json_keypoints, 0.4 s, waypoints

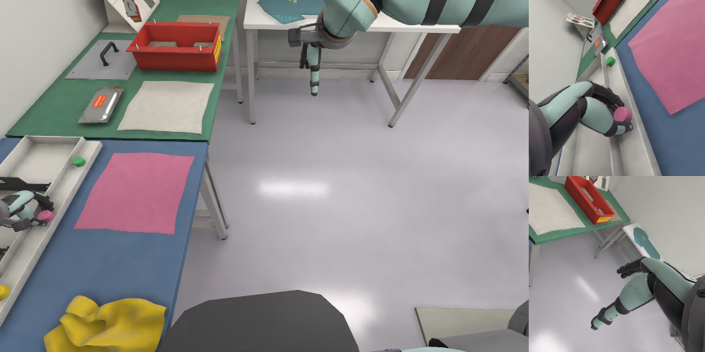R 555 -153 294, 0 0 -100, 100 0 0, 81, tips 13 -10 103, 18 89 104, 3 89 105. L 423 512 36, -1 5 -100, -99 -14 0, 27, tips 14 -19 105, 20 -58 105, 5 -59 105. Base. Camera 114 -7 577, 57 -7 -82, -11 -99 1
{"right": {"points": [555.7, -152.4, 414.1, 505.1, -152.6, 294.2, 605.7, -152.7, 294.0], "thumb": [12.6, -10.3, 103.3], "index": [17.8, 89.0, 104.3], "middle": [3.4, 89.5, 105.3]}, "left": {"points": [423.8, 505.3, 155.9, 399.9, 508.3, 36.0, 446.4, 514.9, 36.1], "thumb": [13.6, -18.7, 104.9], "index": [20.4, -57.8, 105.0], "middle": [5.3, -58.7, 104.8]}, "base": [0.0, 0.0, 0.000]}

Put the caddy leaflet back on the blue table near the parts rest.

{"right": {"points": [555.9, -152.2, 414.0, 505.3, -152.5, 294.1, 605.9, -152.6, 293.9]}, "left": {"points": [423.9, 505.3, 155.9, 388.3, 506.7, 36.0, 457.9, 516.5, 36.1], "thumb": [12.7, -7.3, 103.9], "index": [20.4, -70.2, 105.0], "middle": [5.3, -70.5, 104.9]}, "base": [-0.1, 0.0, 0.000]}
